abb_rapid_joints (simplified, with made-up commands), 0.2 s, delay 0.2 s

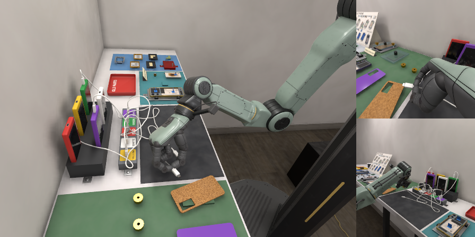R joints -49 14 104 33 -81 3, 323 518 41, -43 27 -86, 48 88 4, 0, tips 23 47 128, 26 61 130, 8 54 76, -14 52 68. Torso joints 623. Base. Camera 107 832 532, 44 -66 -61, -79 -61 9
MoveAbsJ [-48.8,13.6,104.2,32.6,-81.2,3.0], v10, fine, tool0;
g_MoveTo 0.0;
Set_thumb [22.7,47.1,128.2];
Set_index [26.4,60.6,130.1];
Set_middle [8.3,53.7,75.9];
Set_ring [-13.6,51.6,67.5];
Set_torso [622.8];
Set_base [0.0,0.0,0.0];

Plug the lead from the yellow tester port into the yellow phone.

MoveAbsJ [-42.7,17.8,111.9,34.4,-88.2,-11.1], v300, fine, tool0;
Set_thumb [23.5,58.2,123.2];
Set_index [26.9,50.7,124.0];
Set_middle [8.3,53.7,75.8];
Set_ring [-13.6,51.0,67.5];
Set_base [-0.2,0.0,0.0];
